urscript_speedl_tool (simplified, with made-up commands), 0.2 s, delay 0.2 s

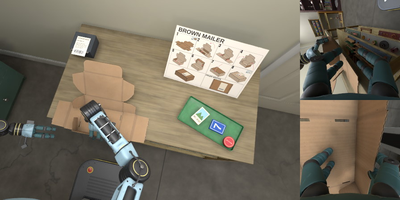R -253 990 124, -5 97 -24, -19 -25 -95, 79, tips 19 -48 131, 19 48 130, -19 48 131, -19 -48 131. L -504 1011 113, 88 47 -5, -45 87 17, 35, tips 19 25 131, 19 -26 131, -19 -25 131, -19 26 132. Base. Camera 1840, 0 96 27, 100 0 0

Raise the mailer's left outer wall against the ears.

right: speedl(in_tool([0.000, 0.000, 0.000, 0.00, 0.00, 0.00]), a=5)
right: rq_move(72)
right: set_thumb([0.000, 0.000, 0.000])
right: set_index([0.000, 0.000, 0.000])
right: set_middle([0.000, 0.000, 0.000])
right: set_ring([0.000, 0.000, 0.000])
left: speedl(in_tool([-0.055, 0.005, 0.010, 0.00, 0.00, 0.00]), a=5)
left: rq_move(176)
left: set_thumb([0.000, 0.000, 0.000])
left: set_index([0.000, 0.000, 0.000])
left: set_middle([0.000, 0.000, 0.000])
left: set_ring([0.000, 0.000, 0.000])
set_base([0.000, 0.000, 0.00])
